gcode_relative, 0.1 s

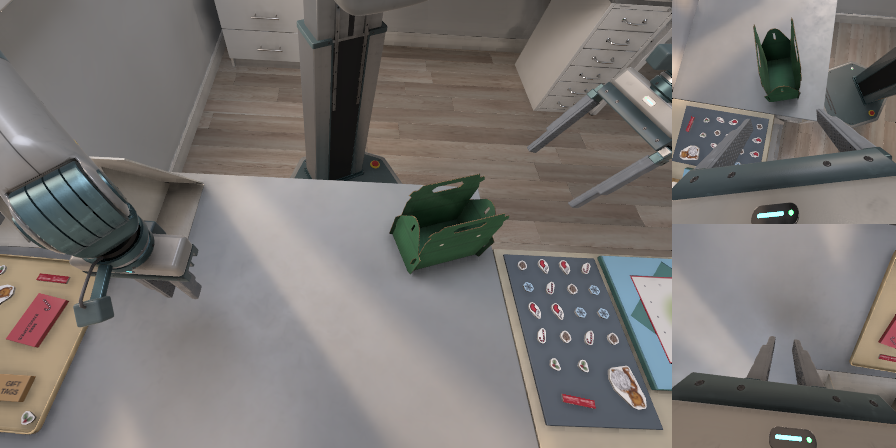R 476 -585 123, -1 1 -100, -47 -89 0, 33. L 575 94 213, -7 -41 -91, -99 17 0, 119. Base. Camera 726 -437 644, -43 24 -87, 42 91 4

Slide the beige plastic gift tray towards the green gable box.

T1 G91 G1 X0.6 Y-23.0 Z-5.1 A-0.1 B0.1 C-0.2 S32.6
